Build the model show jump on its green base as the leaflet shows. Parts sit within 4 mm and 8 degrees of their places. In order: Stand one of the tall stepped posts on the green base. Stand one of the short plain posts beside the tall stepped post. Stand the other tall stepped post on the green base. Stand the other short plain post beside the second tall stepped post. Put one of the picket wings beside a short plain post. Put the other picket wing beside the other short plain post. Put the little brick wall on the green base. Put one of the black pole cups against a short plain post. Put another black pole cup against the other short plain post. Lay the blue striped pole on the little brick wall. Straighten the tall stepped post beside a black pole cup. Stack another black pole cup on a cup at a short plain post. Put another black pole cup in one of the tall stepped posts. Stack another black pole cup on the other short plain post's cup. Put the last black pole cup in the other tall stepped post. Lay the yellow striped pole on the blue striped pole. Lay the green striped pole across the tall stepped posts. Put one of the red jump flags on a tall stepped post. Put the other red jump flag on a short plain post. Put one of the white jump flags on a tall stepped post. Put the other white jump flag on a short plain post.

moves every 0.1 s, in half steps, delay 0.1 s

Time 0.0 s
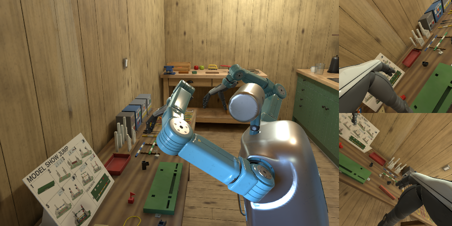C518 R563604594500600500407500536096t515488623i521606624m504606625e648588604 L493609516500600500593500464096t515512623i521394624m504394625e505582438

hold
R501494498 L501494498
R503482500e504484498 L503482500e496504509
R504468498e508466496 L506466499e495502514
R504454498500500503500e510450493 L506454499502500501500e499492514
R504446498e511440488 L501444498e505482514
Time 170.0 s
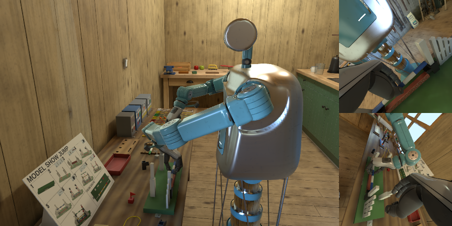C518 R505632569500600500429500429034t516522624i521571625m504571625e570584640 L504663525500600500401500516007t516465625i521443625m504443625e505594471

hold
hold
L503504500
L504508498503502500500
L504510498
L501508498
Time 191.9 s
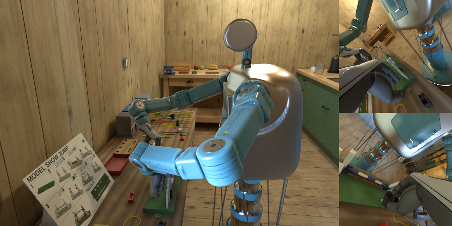C518 R480638521487597480583500444017t515530624i522562625m504562625e519591586 L490645458500600500476500403026t516473624i522433626m504433625e531578389

R562464429501462498500
R564470430501462498500
R564488433500462497500e491488448
R560508440500464497500e490480453
R538526459500476500500e492482467
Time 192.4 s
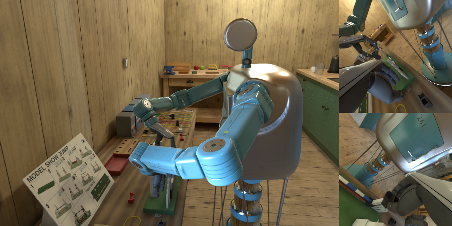C518 R497631503496597477597499476017t515530624i522562625m504562625e516588573 L490645458500600500476500403026t516473624i522433626m504433625e531578389

R517532480500488500500e496488482
R505522496
hold
hold
R500500500
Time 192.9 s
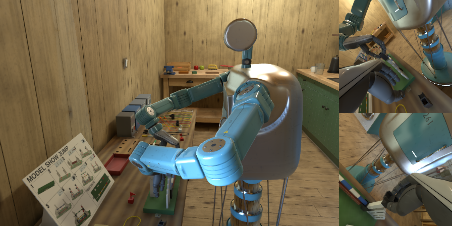C518 R500636499498597477599499484017t515530624i522562625m504562625e515585568 L490645458500600500476500403026t516473624i522433626m504433625e531578389

Rt503516495i499489496
R498504496
R496508495500502500500e498492496
R498508496e496490499
R498506499e497492500
R500508500e500498500
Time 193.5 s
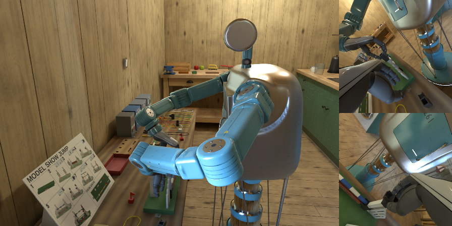C518 R500637498497597477599499484017t516530624i521561625m504562625e515584567 L490645457500600500476500403026t516473624i522433626m504433625e531578389

R500510500
R500510500
R500506500
hold
hold
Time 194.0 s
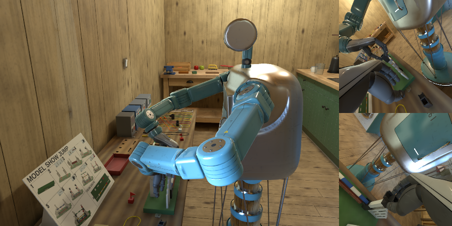C518 R500639498497597477599499484017t516530624i521561625m504562625e515585567 L490645458500600500476500403026t516473624i522433626m504433625e531578389

R500518500
R499540502
R500558500
R500566500t501516495i499489496
R500562500
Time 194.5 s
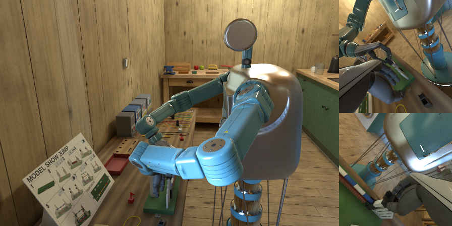C518 R500648498498597477599499484017t516530624i521561625m504562625e516588565 L490645458500600500476500403026t516473624i522433626m504433625e531578389

R502550501
R500534500
R500522500
R500510500
R500504500
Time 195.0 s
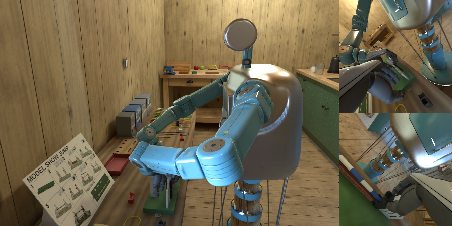C518 R500659498498597477599499484017t515530624i521561625m504562625e519593562 L490645458500600500476500403026t516473624i522433626m504433625e531578389

hold
hold
Rt501512497i499492498m500496499 L501504498500490500500t500503500i499497500m500498500
Rt500504499i500497499m500499499 L501510496500478500500t500505500i499495500m500495500
Rt500499500i500501500m500501500 L502514494500466500500
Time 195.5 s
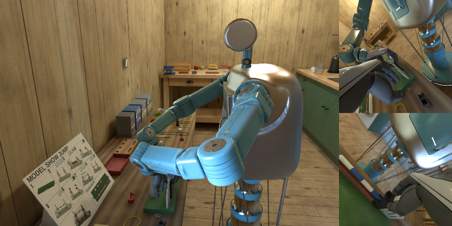C518 R500659498497597477599499484017t515530624i521562625m504562625e519593561 L490645457500600500481500402028t516474624i521432626m504432625e532577389

Rt500499500m500501500 L503518492500460500500i500497500
Rt500498500i500502500m500502500 L503518492500456500500
R500496500t500498500i500502500m500503500 L503520492500454500500
R500482503t500494500i500507500m500507500 L503520492500452500500
R501464506501504498500t500495500e489480522 L503520492499454502500
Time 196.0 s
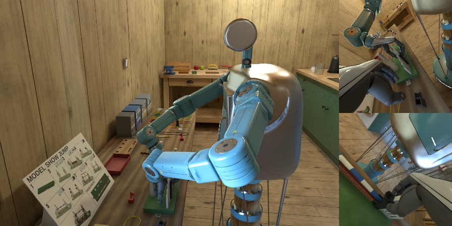C518 R500658498497597477599499484023t515527624i521565625m504565625e519593562 L491650455500600500519500402035t515478624i521428626m504428625e538576385

R500436503503516500500t500497500e483470540 L503520492499454502500
R501414506504530498500e483468557 L503520492500454500500
R505408534507542498500e488470590 L504520491500452500500
R507416568507550498500e499472619 L503520492500452500500
R509444599506552495500e519480639 L504520495500452500500
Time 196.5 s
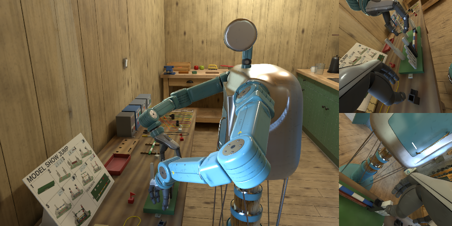C518 R500639503493598483592500460033t515523624i521570625m504571625e515587575 L492655453500600499558499419035t515478624i521428626m504428625e543575382

R510474617506554495500e538486643 L502518494500454500500
R511494626508554493500 L500520493499454502500
R511500626506552492500 L500520493500452503500
R513502627506552492500 L502520494502452501500
R512502628506552492500 L502520494500458500500
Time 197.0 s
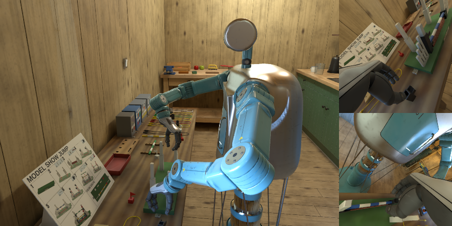C518 R503634535491599492562499422033t515523624i521570625m504571625e526583611 L492661451500600500587500450035t515478624i521428626m504428625e546579383

R510502627505554494500e594476598 L501524496500470500500
R510502627503554492500e598472586 L501526496499482502500
R510506627503552492500e599472571 L501518496
R510512624503552490500e597474557
R509524612502550491500
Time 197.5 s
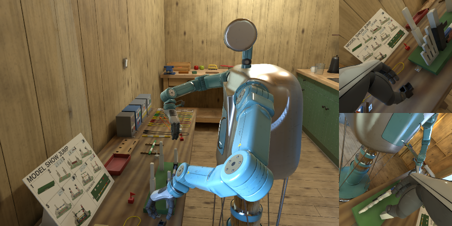C518 R506635569496600499518500402033t515523624i521570625m504571625e552577636 L492666450500600500595500468035t515478624i521428626m504428625e546585384

R508538593502542494500
R503544560501528496500
R501540528501514498500
R500524507
R499508502
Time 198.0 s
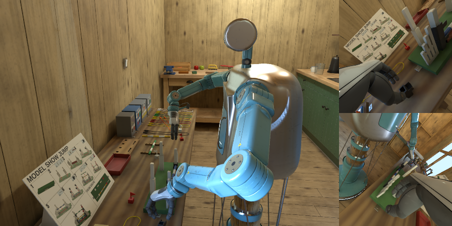C518 R508644586500600500490500401033t515523624i521570625m504571625e566575642 L492666450500600500595500468035t515478624i521428626m504428625e546585384

R500502500
hold
L500502500t500499500i500502500m500502500
L500510500501498498500t500496499i500504499
L500522503t500499500i500502500
L500532503
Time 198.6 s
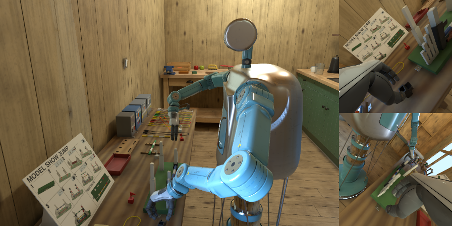C518 R508644586500600500490500400033t515523624i521570625m504571625e567576642 L493667450500600500595500468031t516476624i521430625m504429625e546585385

L500538500500498500500
L498534499e494516508
L500526500
hold
hold
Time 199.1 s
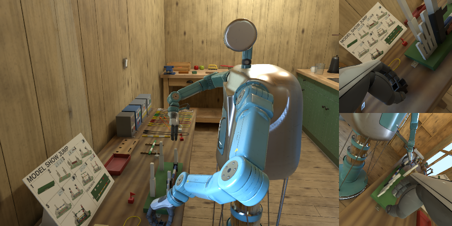C518 R507644586500600500490500400033t515523624i521570625m504571625e566576642 L492675450500600500595500469032t515477624i521430626m504430625e545590387

L500500500
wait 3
Lt500496500i500506500m500505500
hold
Lt500496500i500506500m500505500
Lt500496500i500506500m500505500
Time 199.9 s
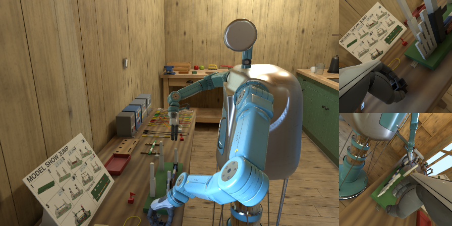C518 R507644586500600500490500400033t515523624i521570625m504571625e567576642 L493675450500600500595500469025t516474624i521435626m504434625e545590387

Lt500496500i500506500m500505500
Lt500499500m500505500
Li500503499m500501500
Lt500492498i500506498m500501499
Lt501485496i500509497m500503498
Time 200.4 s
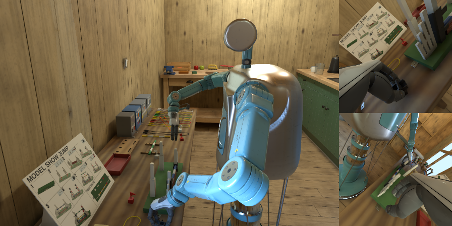C518 R508644586500600500490500400033t515523624i521570625m504571625e566576642 L492675450500600500595500469020t515474625i521440626m504438626e545590387

Lt502481495i499511496m500505498
L500494500m500505498
L500484500i499512496m500506498
L500472500
L500462500
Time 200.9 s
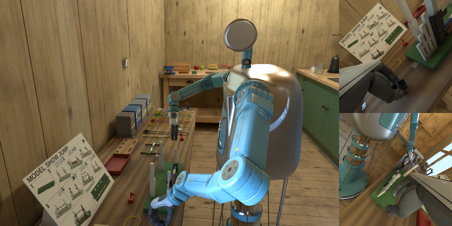C518 R507644586500600500490500400033t515523624i521570625m504571625e566576642 L493673450500600500595500469017t515471624i521440626m504438625e545589386

L500460500
L500468500
L500480500
hold
hold
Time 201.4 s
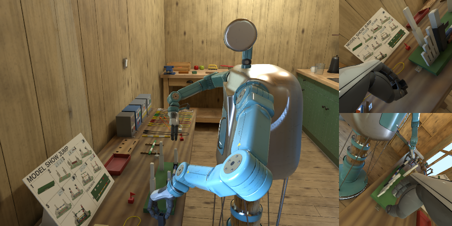C518 R508644586500600500490500400033t515523624i521570625m504571625e566576642 L493665451500600500595500469017t515471624i521440626m504439625e546585384

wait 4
L498502499
hold
L500500500
hold
L500498503
L497488510
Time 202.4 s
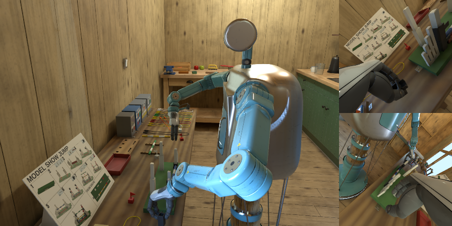C518 R507644586500600500490500400033t515523624i521570625m504571625e566576642 L492666450500600500595500469017t515471624i521440626m504439625e546585384

L494476525500498500500
L491458543500494500500
L486442559502492501500
L484432568503492500500
L484428572501492498500
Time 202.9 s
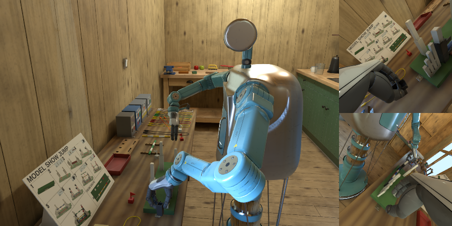C518 R508644586500600500490500400033t515523624i521570625m504571625e566576642 L490657459500600501596500473017t515471624i521440626m504439625e542588387

L482426574500492500500e439526549
L482426574500492500500
R500500500 L482428574500492500500
L482428574500490500500
L482428574500490500500
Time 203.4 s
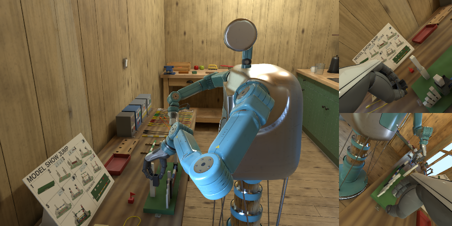C518 R507644586500600500490500400033t515523624i521570625m504571625e566576642 L486638478500600501598500480017t515471624i521440626m504439625e526595401

L483432577500492500500
L483452577500492500500e440500590
L484474572502492501500e455500581
L490502547
L494522521
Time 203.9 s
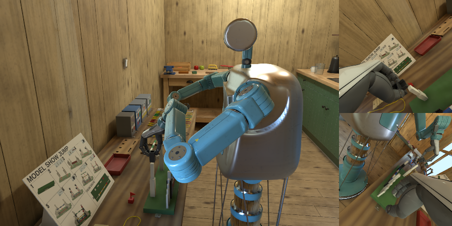C518 R507644586500600500490500400033t515523624i521570625m504571625e566576642 L481624498500600502599500488017t515471624i521440626m504439625e510596424

L499520504
hold
L500502500
hold
hold
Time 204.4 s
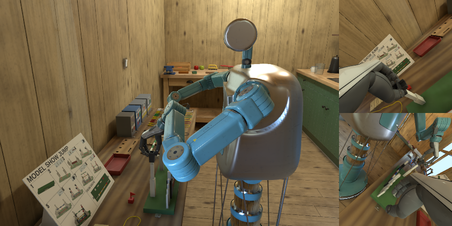C518 R507644586500600500490500400033t515523624i521570625m504571625e566576642 L481627501500600502599500489017t515471624i521440626m504439625e510598426

L500504500500498500500
L500510500500496500500
L500510500
L500508500
L500508500499500502500
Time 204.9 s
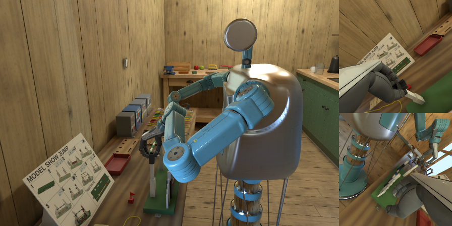C518 R507644586500600500490500400033t515523624i521570625m504571625e566576642 L481628501500600502600500490017t515471624i521440626m504439625e510599426

L500510500
L499510502
L500508500
hold
L500500500
